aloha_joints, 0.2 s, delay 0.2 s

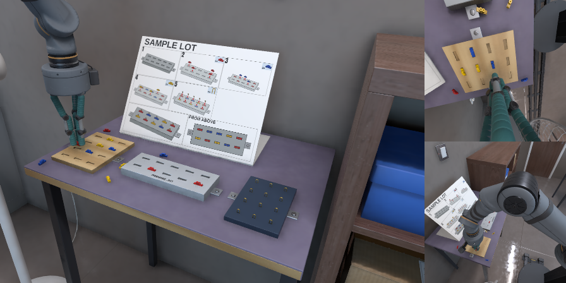R joints -20 20 51 94 -11 40 49, 616 50 39, 1 0 -100, -86 -51 0, 8. Torso joints 773. Base. Camera 88 -580 441, 81 37 -46, 43 -90 4
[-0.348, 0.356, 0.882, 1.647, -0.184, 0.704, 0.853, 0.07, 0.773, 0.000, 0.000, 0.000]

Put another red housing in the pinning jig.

[-0.259, 0.358, 0.865, 1.604, -0.202, 0.776, 0.740, 0.06, 0.772, 0.000, 0.000, 0.000]
